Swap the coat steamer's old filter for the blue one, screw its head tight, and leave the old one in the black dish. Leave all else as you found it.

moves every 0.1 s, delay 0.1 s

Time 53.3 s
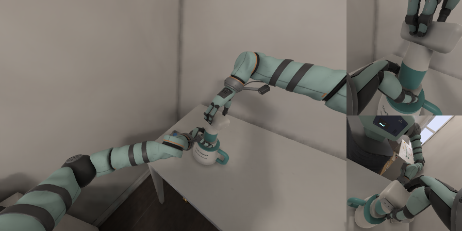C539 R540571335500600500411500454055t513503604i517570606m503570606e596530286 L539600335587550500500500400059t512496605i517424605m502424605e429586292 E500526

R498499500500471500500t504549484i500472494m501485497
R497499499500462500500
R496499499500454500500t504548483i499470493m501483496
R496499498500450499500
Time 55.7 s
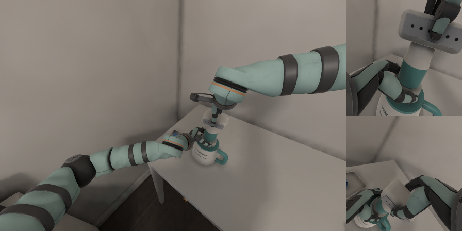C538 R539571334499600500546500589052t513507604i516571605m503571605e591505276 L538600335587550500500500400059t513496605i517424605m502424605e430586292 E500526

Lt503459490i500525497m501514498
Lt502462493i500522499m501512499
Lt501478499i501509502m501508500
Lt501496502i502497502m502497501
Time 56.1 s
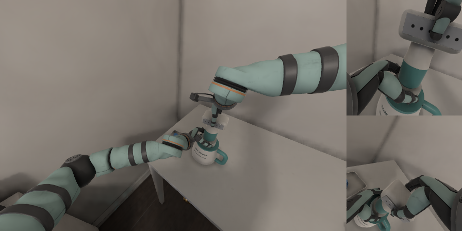C538 R539570334499600500546500589052t513507604i516571605m503571605e591505276 L538600335587550500500500400060t512496605i517424605m503424605e430586292 E500526

Lt501510500i502491500m502489500
Lt501511499i502489497m502488499
Lt500513497m501491499
hold
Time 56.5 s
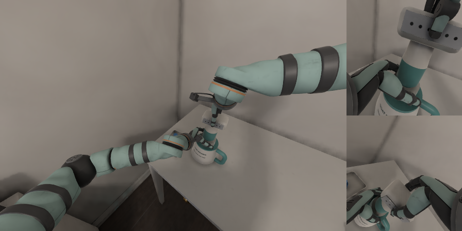C538 R539570334499600500546500589052t513507604i517571605m504571605e591505276 L539600335587550500500500400078t513504605i520414605m505413605e430586292 E500526

Lt500505499
Lt500499501i500498500m500503500
R502499499 L499498499i500501500m500504500
R502497499 L498497498i500501500
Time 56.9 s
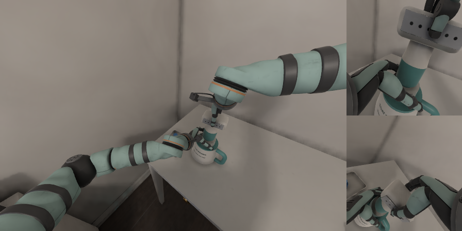C538 R539570334499600500546500589052t513507604i517571605m504571605e591505276 L539600335587550500500500400081t513509604i520413605m505412605e430586292 E500526

R501491500t502547483i501470493 L493493498
R501483500 L487488499
R500478499 L482483498
R499476498 L479481498
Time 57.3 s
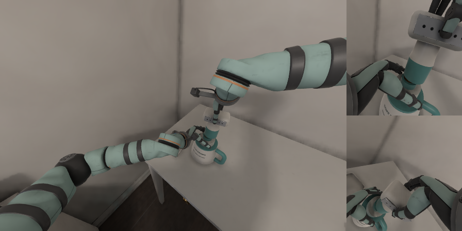C539 R539566334499600500546500589051t509508604i520571605m504572605e590504274 L534597334587550500500500400080t513507604i520415605m505414605e426584291 E500526

R499478498 L481483499
R499483498t509546483i497471493m499481496 L485487499
R499490499 L491491500
R500495499
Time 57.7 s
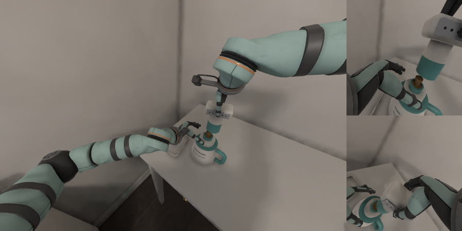C538 R539558334500600501546500589051t508508604i519571605m505572605e590501272 L527591335587550500500500400080t513507604i520415605m505414605e419580291 E500526

Rt509546483
hold
L500499498
R499498499
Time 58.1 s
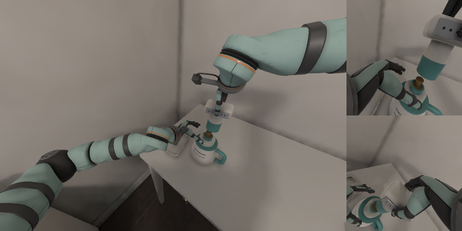C539 R539558334500600500546500589052t512508604i518571605m504572605e590500271 L527591335587550500500500400080t513507604i520415605m505414605e418579291 E500526

hold
L500499498
hold
hold
